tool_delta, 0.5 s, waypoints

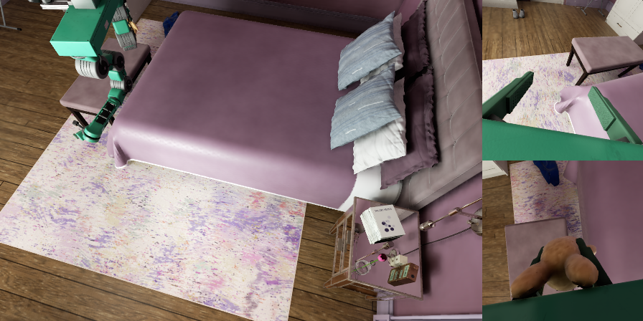R -906 1402 2111, 7 89 45, 99 0 -14, 48. L -957 1398 1011, -63 57 53, 66 4 75, 104. Base. Camera 1648, 0 87 50, 100 0 0

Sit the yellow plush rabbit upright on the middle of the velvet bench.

R500502500501500500499 L499501500500500500500 B568548604
